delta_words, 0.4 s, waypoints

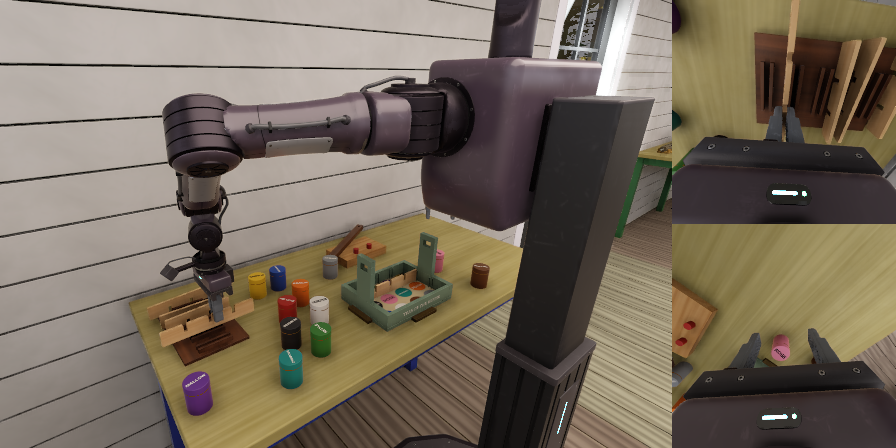R 340 422 1145, 0 100 0, 100 0 -9, 68. L -275 513 728, 0 100 1, -62 -1 78, 5. Base. Camera 575, 0 37 93, 100 0 0

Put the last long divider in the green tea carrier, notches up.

R right 1 tipaway 0 L right 60 up 60 away 40 tipaway 0 close 5 B500500500
